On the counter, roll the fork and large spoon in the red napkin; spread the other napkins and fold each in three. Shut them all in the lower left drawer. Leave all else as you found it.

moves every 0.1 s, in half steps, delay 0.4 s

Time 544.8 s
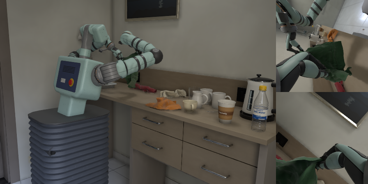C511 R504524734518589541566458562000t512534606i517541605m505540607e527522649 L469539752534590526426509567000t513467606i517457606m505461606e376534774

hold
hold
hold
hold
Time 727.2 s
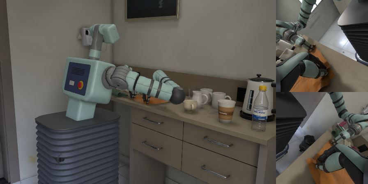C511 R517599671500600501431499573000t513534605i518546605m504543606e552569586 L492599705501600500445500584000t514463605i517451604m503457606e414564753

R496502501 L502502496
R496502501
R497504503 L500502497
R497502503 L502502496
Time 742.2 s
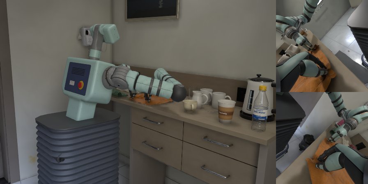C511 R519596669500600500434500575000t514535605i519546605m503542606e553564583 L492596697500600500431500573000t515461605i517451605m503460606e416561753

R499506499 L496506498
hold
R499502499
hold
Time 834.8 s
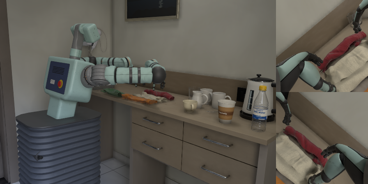C511 R533580692495599516573493568067t513500604i518579605m504580606e523544594 L503580724516599493427507432068t513501605i517421605m503421605e410541742

B453491500
B461493499
B472495499
B483497500
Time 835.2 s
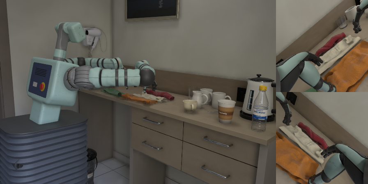C511 R517580670495599516573493568067t513500604i518579605m504580606e507544572 L487580702516599494427507432068t513501605i517421605m503421605e394541720

hold
hold
hold
hold
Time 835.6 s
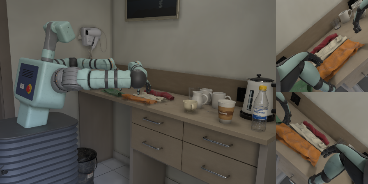C511 R509580659495599516573493568067t513500604i518579605m504580606e499544562 L479580691516599494427507432068t513501605i517421605m503421605e387541709

hold
hold
hold
hold
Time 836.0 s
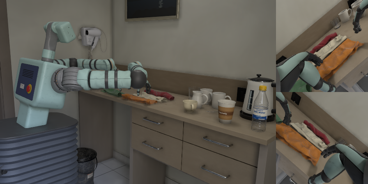C511 R510581660494599516573493568067t513500604i518579605m504580606e499544561 L480581692515599493427507432068t513501605i517421605m503421605e386541709

hold
hold
R493498493500500497500t500505500i500497500m500497500
R488502484502500496500t500511500i500491500m500491500
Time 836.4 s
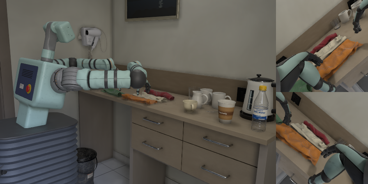C511 R510580659495599516573493568067t513500604i518579605m504580606e499544561 L480580692515599493427507432068t513501605i517421605m503421605e386541709

R482508471502500493500t500513500i500489500m500489500
R477514459502502490500t500513500i500489500m500488500
R475522447502502487500t500501500i500499500m500498500
R472528444502500485500t500505500i500498500m500499500
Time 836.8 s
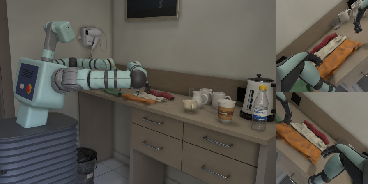C511 R509581658496599517573491568060t513503604i518576605m504577606e499544559 L480580692516599493427507432068t513501605i517421605m503421605e386541709

R476538452504500483500t500499500i500498500m500497500
R484548461505502485500t500504500i500495500m500494500
R490558471507502486500t500503500i500495500
R497566481507502486500t500504500i500497500m500499500
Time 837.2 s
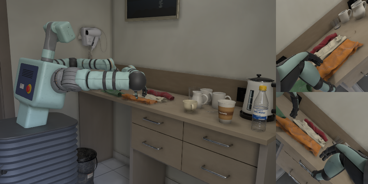C511 R505585649504598518573484567043t513513604i518568606m504568606e498544552 L480580692515599493427507432068t513501605i517421605m503421605e386541709

R502570490508502485500t501509499i500494499m500498499
R503574495508502485500t500501500i500498500e493556498
R504576496508502485500t500499500i500499500m500499500e491556502
R506576498508502485500i500502500
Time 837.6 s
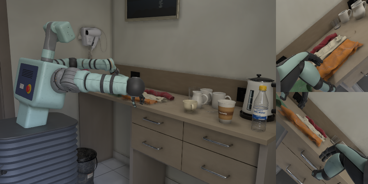C511 R503597641516596523571473565035t513515604i518564606m504563606e497550543 L480580692515599493427507432068t513501605i517421605m503421605e386541709

R506574498508500485500i500501500
R507574499509500486500
R511572504508502488500
R516568510508502488500e483550520
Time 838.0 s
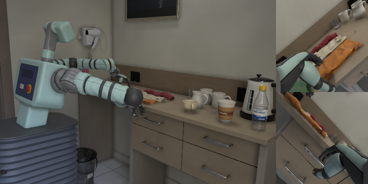C511 R505617640528592529568460562032t513518604i518561605m504562605e494566542 L480580692515599493427507432068t513501605i517421605m503421605e386541709

R520566517506500492500
R524564521505500493500
R527562524503500495500
R528562529504500496500e484538546
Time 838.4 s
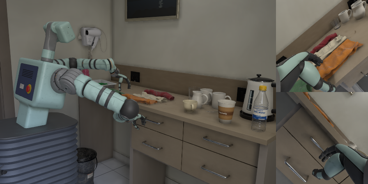C511 R508633641537586534564450558033t513517604i518562605m504563605e490578544 L480580692515599493427507432068t513501605i517421605m503421605e386541709

R529562530504500496500e483538553
R529558527503500495500e478536554
R527548524503500495500e477532550
R521538521504500496500e479526545
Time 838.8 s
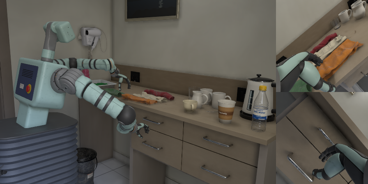C511 R513647646540584537562446557033t513517604i518562605m504563605e487586549 L480580692515599493427507432068t513501605i517421605m503421605e386541709

R515526514
R507512507
R501504504
hold
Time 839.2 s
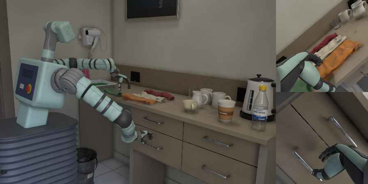C511 R520661652543581540560442555033t513517604i518562605m504563605e481595562 L480580692515599493427507432068t513501605i517421605m503421605e386541709

hold
R499494499
hold
R501500501
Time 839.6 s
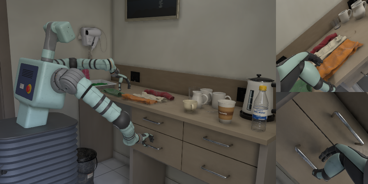C511 R522663653543581540560442555033t513517604i518562605m504563605e480596565 L480580692516599493427507432068t513501605i517421605m503421605e386541709

R504504504
R505508506
R504510507
R507510507
R507510507
R505510506
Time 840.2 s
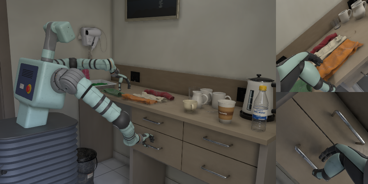C511 R523665654543581540560442555033t513517604i518562605m504563605e479597566 L480580692515599493427507432068t513501605i517421605m503421605e386541709

R505510506
R505508506
R504504504
R501500501
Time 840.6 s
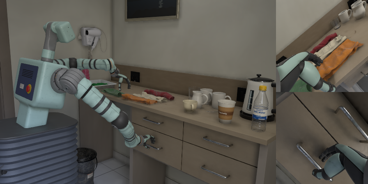C511 R524668656543581540559442555033t513517604i518562605m504563605e477598571 L480580692515599493427507432068t513501605i517421605m503421605e386541709

hold
hold
Rt500502500i500497500m500497500
Rt500505500i500495500m500495500
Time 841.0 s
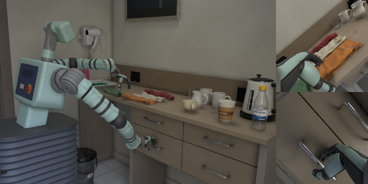C511 R526670657543581540559442555032t513517604i518562605m504562605e476599574 L480580692516599493427507432068t513501605i517421605m503421605e386541709

Ri500495500m500495500
Rt500504500i500495500m500495500
Rt500504500i500495500m500495500
Ri500495500m500495500
Rt500504500i500495500m500495500
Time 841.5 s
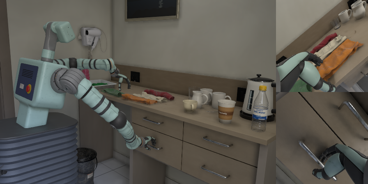C511 R526671657543581540560442555027t513519604i518559605m504558605e475599574 L480580692515599493427507432068t513501605i517421605m503421605e386541709

Rt500504500i500495500m500495500
Rt500504500i500495500m500495500
Rt500504500i500494500m500495500
Rt499504500i500494500m500495500
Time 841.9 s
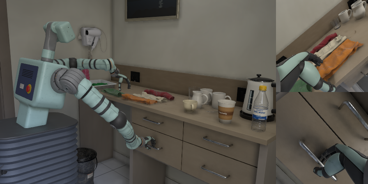C511 R526671657543581540560442555017t513524604i518553605m504553605e475599574 L480580692516599493427507432068t513501605i517421605m503421605e386541709

Rt499504500i500494500m500494500
Rt500504500
Rt500505500
Rt501505499i500494498m500498499
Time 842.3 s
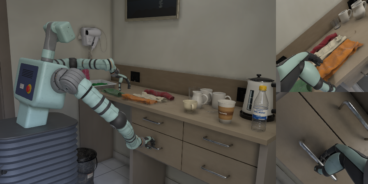C511 R526671657543581540560442555008t513527604i518548606m504548606e475599574 L480580692515599493427507432068t513501605i517421605m503421605e386541709

Rt502517493i499485494m500494497
Rt504528485i497478489m500491494
Rt504531482i497476487m501490494
Rt504531482i498475486m501491494
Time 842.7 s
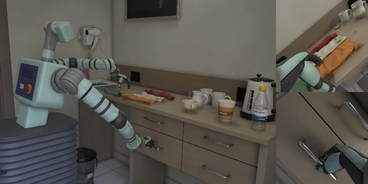C511 R526670657543581540560442555000t513531605i518545606m504542606e475599574 L480580692516599493427507432068t513501605i517421605m503421605e386541709

Rt504530483m502492496
R496492498500500497500
hold
hold
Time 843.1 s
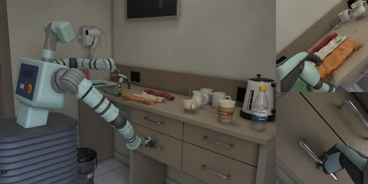C511 R526671657543581540560442555000t513534603i518542605m503538603e475599574 L480580692515599493427507432068t513501605i517421605m503421605e386541709

R496492498500500500500
hold
hold
hold
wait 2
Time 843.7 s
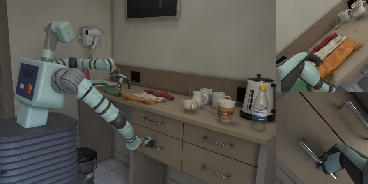C511 R526671657543581540560441555000t513534604i518542605m504538604e475600575 L480580692515599493427507432068t513501605i517421605m503421605e386541709

hold
R493492495
R491494492
R488494489
R484494488
R481492485
R477492480i497475486m500490493
R470492475
R468492472
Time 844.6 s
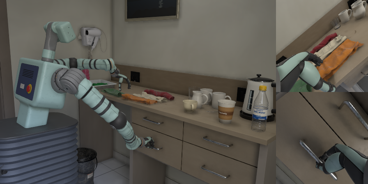C511 R525671657543581540560441555000t513535603i518543606m504539605e475600573 L480580692515599493427507432068t513501605i517421605m503421605e386541709

R468492472e504500475
R472492474i497477487m500492495
R468492473
R465492470
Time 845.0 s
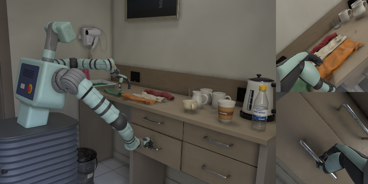C511 R523671654543581540560442555000t513536603i518543606m504539604e476600569 L480580692515599493427507432068t513501605i517421605m503421605e386541709

R462492467
R461492465
R460492464
R461492465e498498470
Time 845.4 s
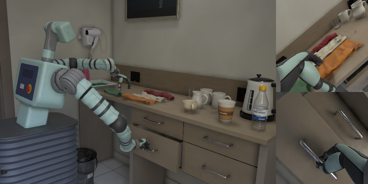C511 R515671647543581540560441555000t513535603i518542605m503538604e476601560 L480580692515599493427507432068t513501605i517421605m503421605e386541709

R461492465e499498472
R461492465e495500470
R460492463
R461492465t504529482i497478488m501493496
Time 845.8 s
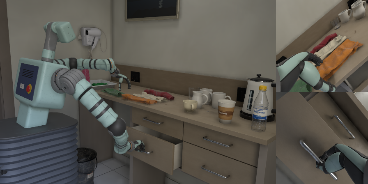C511 R508671641543581540560441555000t513535603i518542605m503538604e475602553 L480580692515599493427507432068t513501605i517421605m503421605e386541709

R462492466
R464492468
R466492471
R469492474e495498483
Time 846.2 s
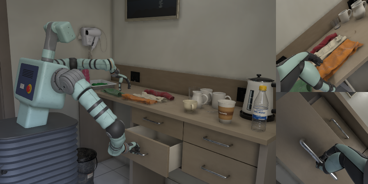C511 R499671633543581540560441555000t513535603i518542605m503538604e473602544 L480580692515599493427507432068t513501605i517421605m503421605e386541709

R474492477
R478492482
hold
R495492497
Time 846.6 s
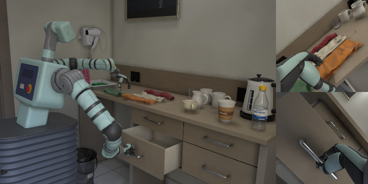C511 R492671626543581540560441555000t513535603i518542605m504538604e471602539 L480580692515599493427507432068t513501605i517421605m503421605e386541709

hold
hold
R491492492
R484492488
